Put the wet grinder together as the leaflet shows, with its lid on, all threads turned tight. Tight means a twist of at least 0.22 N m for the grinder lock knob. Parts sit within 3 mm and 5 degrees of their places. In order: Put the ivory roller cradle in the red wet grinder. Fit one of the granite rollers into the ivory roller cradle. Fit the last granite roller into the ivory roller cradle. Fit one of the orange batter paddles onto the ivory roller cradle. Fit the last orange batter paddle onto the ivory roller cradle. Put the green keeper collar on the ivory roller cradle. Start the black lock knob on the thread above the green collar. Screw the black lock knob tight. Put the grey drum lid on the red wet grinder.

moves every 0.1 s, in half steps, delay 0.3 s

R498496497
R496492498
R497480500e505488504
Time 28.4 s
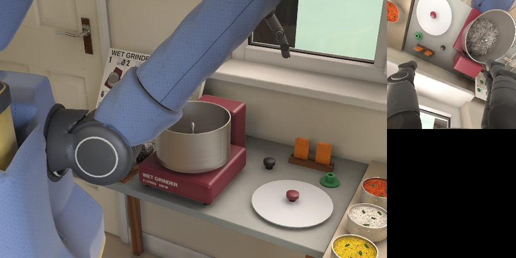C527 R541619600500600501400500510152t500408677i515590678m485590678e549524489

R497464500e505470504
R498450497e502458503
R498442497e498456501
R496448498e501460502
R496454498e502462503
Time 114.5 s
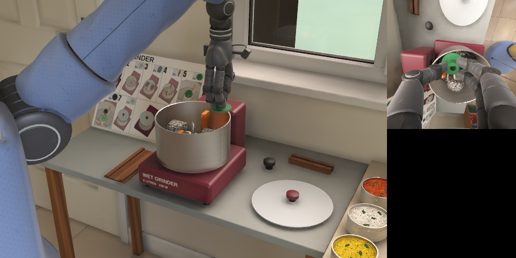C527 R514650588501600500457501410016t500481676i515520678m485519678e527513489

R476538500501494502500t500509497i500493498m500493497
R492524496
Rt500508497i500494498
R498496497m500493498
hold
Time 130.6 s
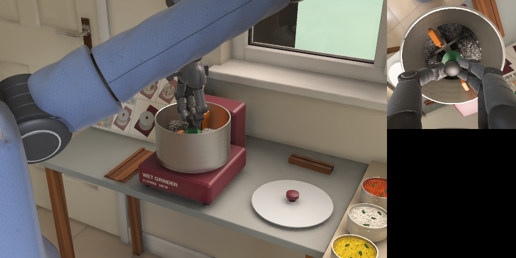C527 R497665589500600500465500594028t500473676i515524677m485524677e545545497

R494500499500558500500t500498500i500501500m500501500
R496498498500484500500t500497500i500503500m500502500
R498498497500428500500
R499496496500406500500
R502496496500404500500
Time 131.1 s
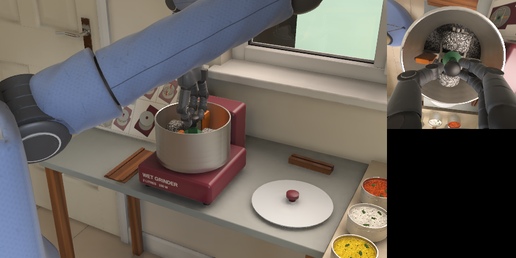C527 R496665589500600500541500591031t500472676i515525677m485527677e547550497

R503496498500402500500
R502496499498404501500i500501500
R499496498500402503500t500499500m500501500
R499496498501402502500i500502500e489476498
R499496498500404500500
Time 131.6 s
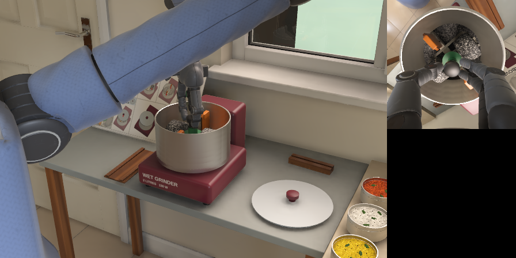C527 R496665589500600500463500593035t500470676i515527677m485528677e545546497

R499496498500404500500
R500498500501402502500i500500501m500501501
R502498499501404502500
R499496498500404500500
R499496498500402500500
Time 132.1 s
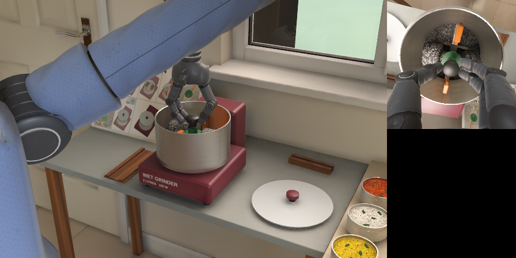C527 R496665589500600499404500527038t500469677i515529677m485529677e542539498

R497496500500402500500e483474507
R499496498500404500500
R497496500500404500500
R499498498500404503500
R498496497500402503500
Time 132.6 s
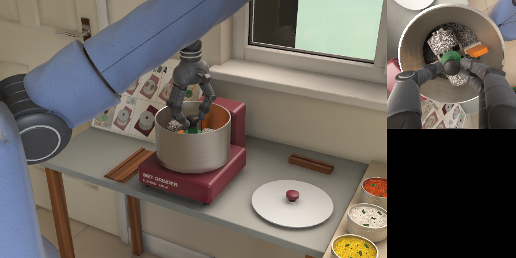C527 R496665590501600500419500441038t500469677i515529678m485530678e538533499

R498496497501404502500
R498496497500404500500e479474508
R498496497500404500500
R498496497501404502500
R498496497501404502500
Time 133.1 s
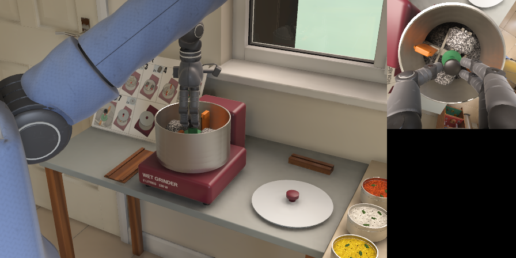C527 R496665590500600500497500400038t500469677i515529678m485530678e533526500

R498496497501404502500
R498496497500402500500
R499496496500404500500e472474513
R499498496500402500500
R499496496500404503500
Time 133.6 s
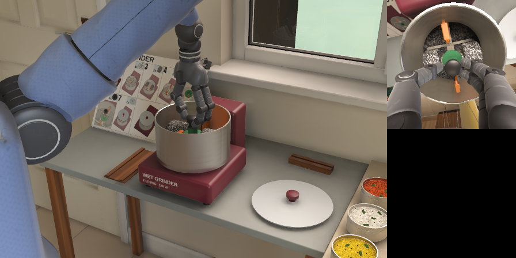C527 R495665590500600500577500436038t500469677i515529678m485530678e527518501

R499496496500404503500t500505500i500495500m500495500
R500496497501402502500
R499496496500414500500t500505500m500495500
R498496497500452500500t500502499i500498499m500498499
R498496497500486500500t500506498i500494498m500494498
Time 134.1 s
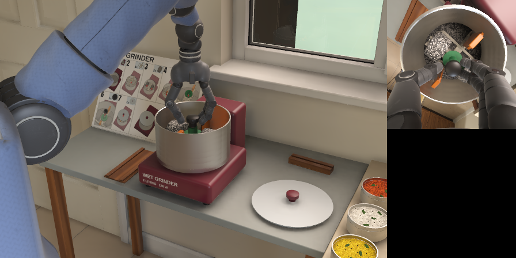C527 R496665589500600500598500521036t500470677i515528678m485529678e519510503

Rt500509497i500491497m500492497
hold
R498496497500512500500t500508497
R499496498500548500500t500510497i500490497m500490497
R497496500502582499500
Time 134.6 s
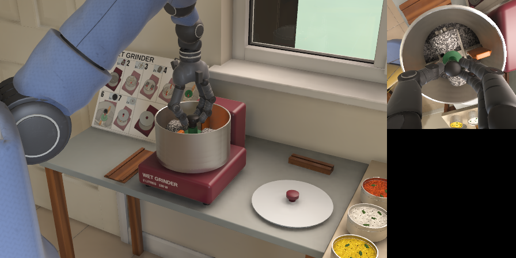C527 R496665589500600500582500558029t500474676i515525678m485526678e515507504

R499496498502596499500
R497496500502596499500
R497496500502598499500
R499496498502596499500e526528499
R499496498500598500500t500508498i500491498m500491498
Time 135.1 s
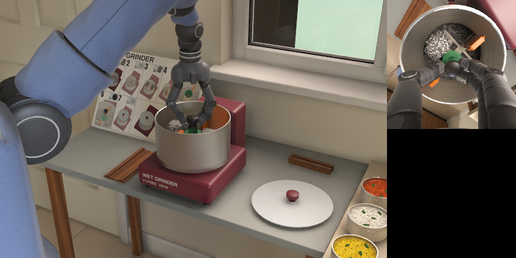C527 R496665589500600500599500511028t500474676i515525678m485526678e520512503

R498496497500598500500
R498496497499596498500
R498496497500596497500t500507498i500492498m500492498
R498496497500596497500t500506498i500494498m500494498
R498496497500596500500
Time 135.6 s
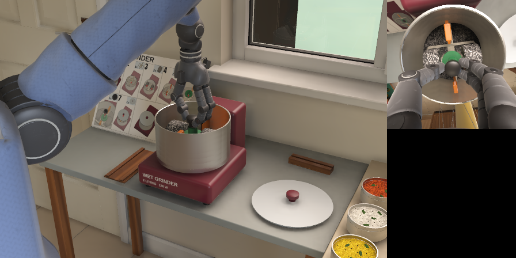C527 R496665590500600501569501428028t500475676i515525678m485526678e527519501

R498496497500598500500t500505498i500495498m500495498
R498496497500596500500
R496496498500596500500t500507498m500495499
R496496498499596498500t500509497i500493498m500494498e517526503
R496496498499596498500t500511497m500493498
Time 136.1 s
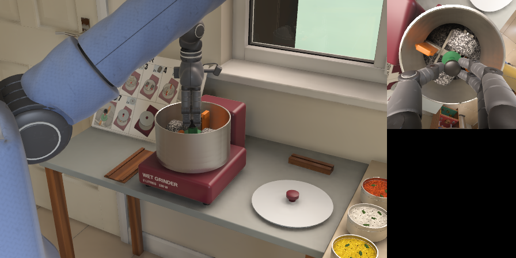C527 R497665590500600500486500401029t500473676i515524678m485525678e534526499

R496496498499598498500
R498496497502598499500
R498496497502596499500t500510497
R498496497500596500500
R496496498500596500500
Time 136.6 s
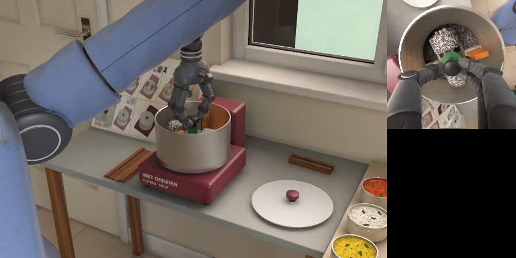C527 R497665589500600499414500449028t500473676i515524678m485524678e538533499

R496496498500596500500t500509497i500494498m500495499
R496496498500598500500
R496496498500596500500
R495496496500596500500i500495498
R495496496502598499500
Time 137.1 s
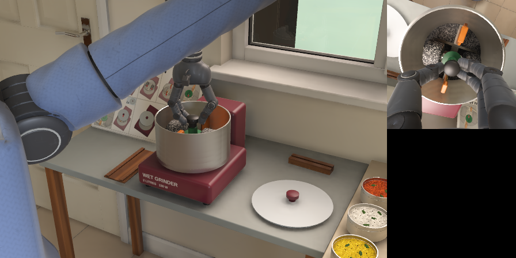C527 R497665589500600499407500536028t500473676i515523678m485524678e543541498

R495496496500596497500
R495496496500596500500
R494496499500596500500t500506498i500496499m500497499e508518501
R495496496500596500500t500501500i500499500m500499500
R495496496500582500500t500499500i500501500m500501500
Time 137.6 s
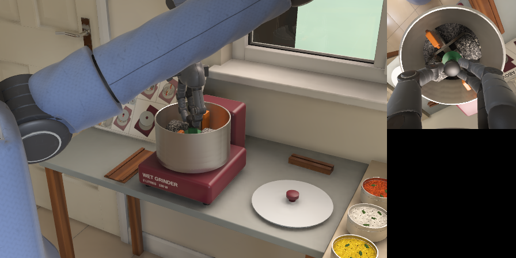C527 R496665589500600500471500596028t500473676i515524678m485524678e546547497

R496496498500516500500t500497500i500502500m500502500
R500498497500444500500t500496500i500503500m500501500
R500498497500410500500
R500496497500404500500t500499500m500501499
R500496497500402500500t500501500
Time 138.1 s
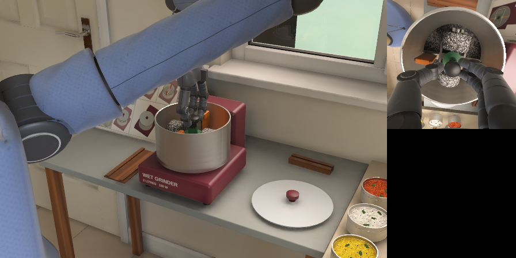C527 R496665589499600500535500594032t500472676i515525678m485527678e547550497

R500496497498404501500t500501500i500502500
R500498497498402501500m500501500
R500496500501404502500
R500496500501404502500t500499500e487476502
R499496498500402500500
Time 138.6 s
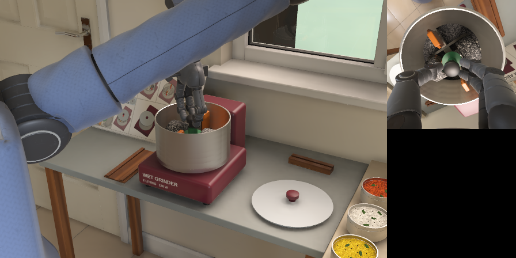C527 R496665589500600499450501587036t500470676i515528678m485528677e545545498

R499496498500404500500
R500496500501404502500
R502496499501404502500
R499496498500402500500
R496496498500404500500
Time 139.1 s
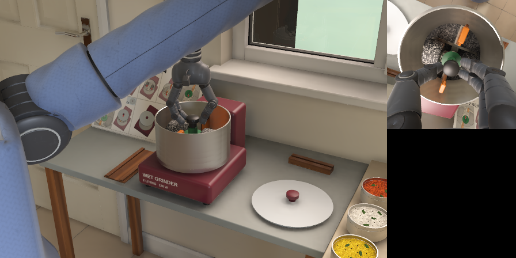C527 R496665589500600499401500514037t500469676i515529678m485529678e541539498

R497496500500402500500
R499498498498404501500e481474508
R498498497498404501500
R498496497501404502500
R498496497501404502500
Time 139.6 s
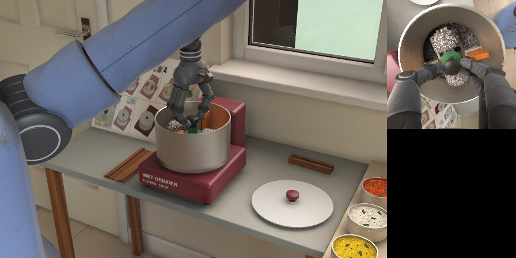C527 R496665590501600500428500431037t500469676i515529678m485529678e537532499

R499496498501402502500
R499496498500404500500
R498496497500404500500
R496496498501404502500
R498496497501404502500e479476508
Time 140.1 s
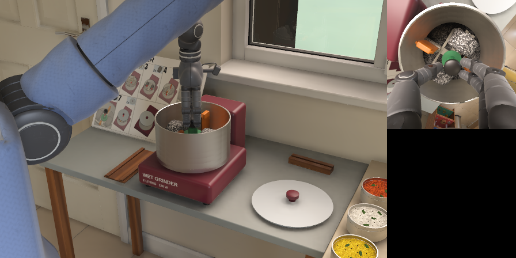C527 R496665590500600500510500401037t500469676i515529678m485529678e532525500

R499496496501402502500
R499496496500404500500
R498498494498404501500
R499496496498404501500
R499496496501404502500t500505500i500495500m500496501
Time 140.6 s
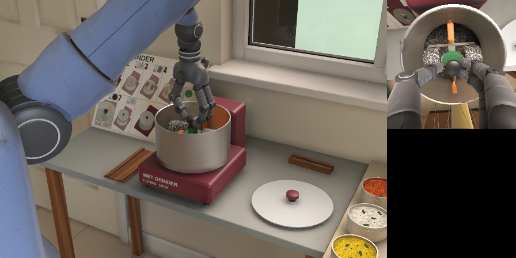C527 R496665590500600501585500447037t500469676i515529678m485529678e525517501

R499496496501402502500
R499496496501406502500m500496500
R499496496500436500500t500502499i500497499m500498499
R499496498500476500500t500506498i500494498m500495498
Rt500509497i500492497m500492497
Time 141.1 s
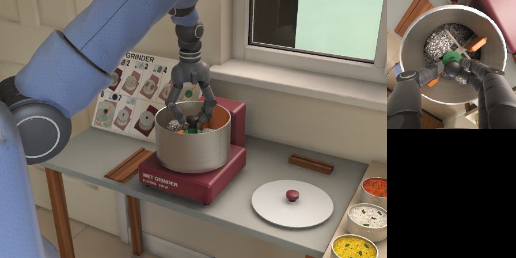C527 R496665589500600500594500534032t500472676i515527678m485527679e518510503

Rt500510496i500491497m500491497
R498496497500502500500t500511496i500491497
R498496497500532500500t500513496i500489497m500489497
R497494500500572500500t500513496
R497494500502592499500m500488497e526528499
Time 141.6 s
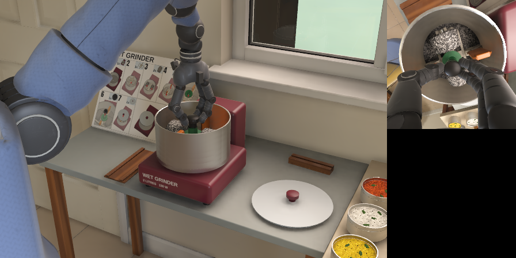C527 R496665589500600500580500559028t500474676i515525678m485525678e516508504

R497496500502598499500
R497494500500598500500
R499494498500596500500t500511497i500490497m500490497
R499496498499596498500t500510497
R499494498499598498500i500491497m500491497
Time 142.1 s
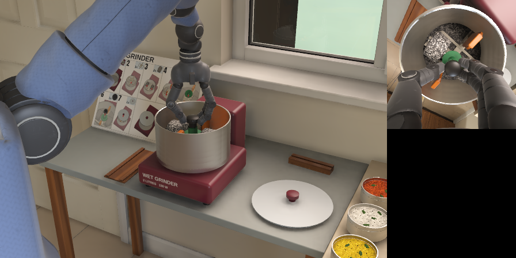C527 R496665589500600501600500502028t500475676i515525678m485526678e521512502

R498494497502598499500t500509497
R498494497502598499500t500508497i500492497
R498494497500598500500i500492498m500492498
R498494497499596498500e519528506
R498494497499596498500
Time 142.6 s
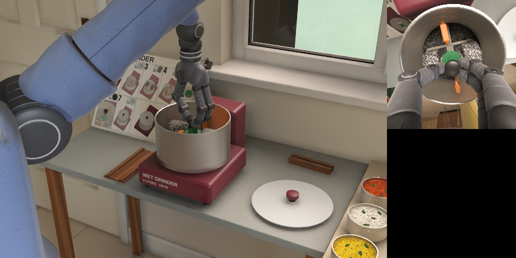C527 R496665590500600500563500422028t500474676i515525678m485526678e528520500

R496496498500598500500t500510497
R496496498500598500500
R498494497499598498500
R496496498499598498500
R496496498502598499500t500509497i500494498m500494498
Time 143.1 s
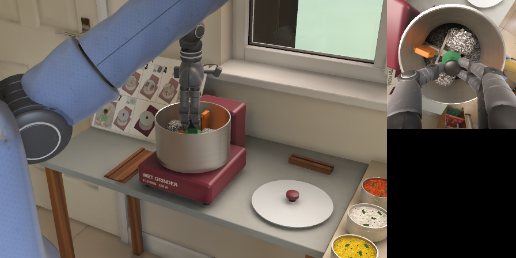C527 R497665590500600500478500402028t500474676i515524678m485525678e534528499

R498494497502598499500
R496496498500596500500
R496496498500598500500e512526503
R496496498500598500500
R496496498500598500500t500511497i500494498m500494498
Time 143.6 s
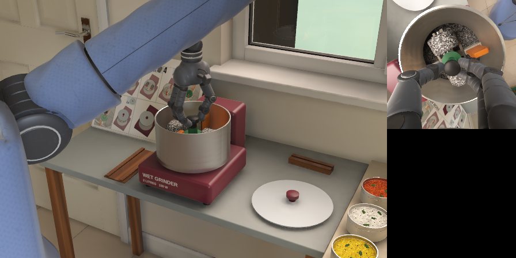C527 R497665589500600500409500458028t500473676i515524678m485525678e540535498

R496496498500598500500
R495496496502598499500
R495496496502598499500i500494498
R495496496500596500500
R496496498500598500500
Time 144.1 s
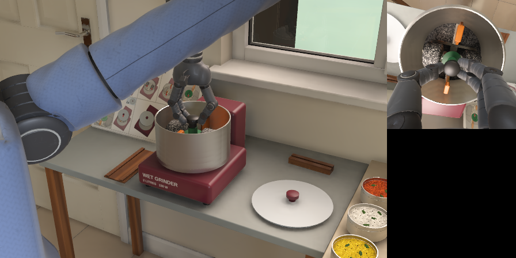C527 R497665589500600500411500545028t500473676i515524678m485524678e543541497

R496496498500598500500
R495496496500598500500t500508498i500495499m500495499
R493496497500598500500t500503499i500498499m500498499
R494496499502596499500t500499500i500501500m500501500
R496496498502546499500t500497500i500502500m500501500
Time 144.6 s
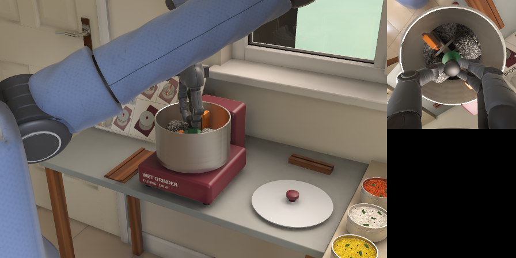C527 R496665589500600500481500598028t500473676i515524678m485525678e546548497

R498496497500470500500t500497500i500503500m500502500
R499496496498418501500
R500496497498404501500
R502496499500404500500i500501500e490476503
R502496499500404500500i500502500m500501500
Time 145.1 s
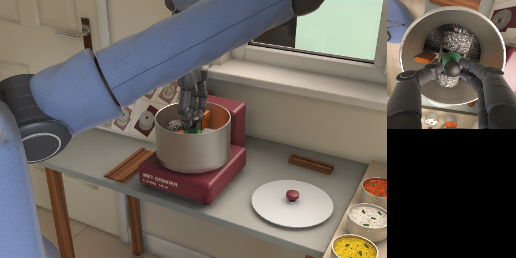C527 R496665589500600500527500596033t500471676i515526678m485527678e547551497

R500496497500404500500i500502500
R500498497501402502500i500502500
R500496497501404502500
R500496500500404500500
R500496500500402500500
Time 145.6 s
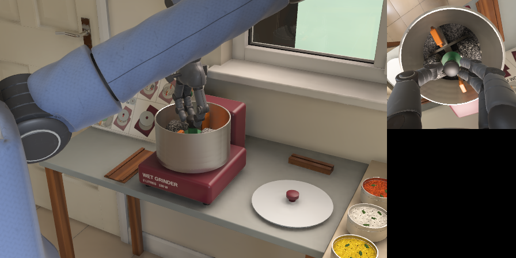C527 R496665589500600500441500581036t500469676i515528678m485529678e545545498

R497496500498402501500
R499496498498404501500
R499496498501404502500e484476504
R499498498501402502500
R499496498500404500500
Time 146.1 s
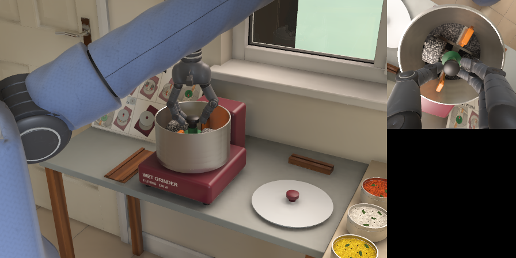C527 R496665589500600499400500503037t500469676i515529678m485529678e542539498

R499496498500404500500
R497496500501404502500
R498498497501404502500
R498496497501402502500
R498496497500402500500e478474511
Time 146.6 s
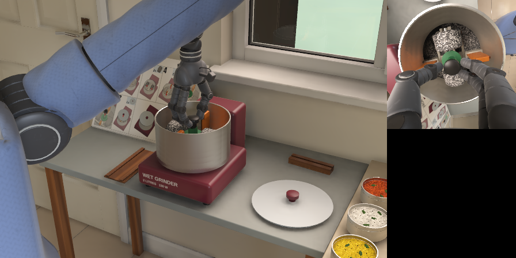C527 R496665590500600499436500423037t500469676i515529678m485529678e537532499

R499496498500404500500
R497496500500404500500
R498496497500404503500
R499496496500404503500
R499496496501404502500
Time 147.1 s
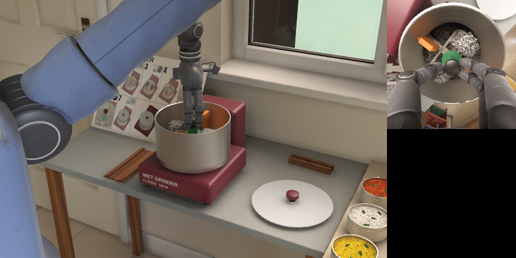C527 R496665590501600500521500402037t500469676i515529678m485529678e531524501

R498496497500404500500
R498496497500402500500e473474510
R498498497501404502500
R501496494501402502500t500501500i500498500m500498500
R500496493500402500500t500505500i500495500m500495500
